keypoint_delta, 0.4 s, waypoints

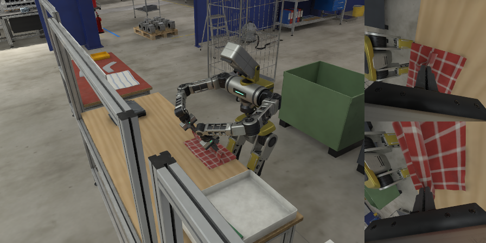R 24 1073 1675, 45 86 24, -77 51 -39, 3. L 148 1072 1448, 44 86 24, -77 50 -40, 2. Base. Camera 1977, -3 51 86, 100 6 0

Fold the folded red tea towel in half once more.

R480522490508495504502500500 L481522490501501500507495504 B500500500
